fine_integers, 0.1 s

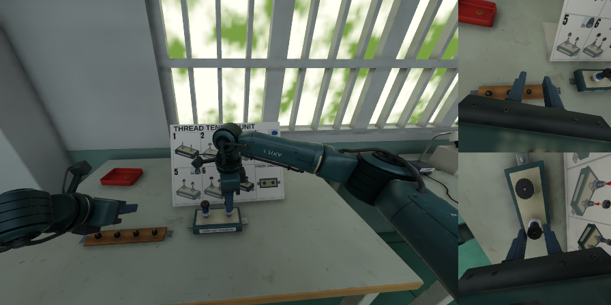R 483 -5 93, 0 -1 -100, 100 9 0, 32. L 440 272 119, 72 -13 -68, -17 -99 0, 32. Base. Camera 121 -1 448, 89 -1 -46, -1 -100 0
48287,-520,9300,21104,23213,-46,3193,43954,27226,11862,28049,-2370,12289,3191,0,0,0

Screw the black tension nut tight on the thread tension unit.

48284,-516,9302,21068,23244,-42,3809,43951,27231,11869,28048,-2371,12290,3191,-22,-10,0
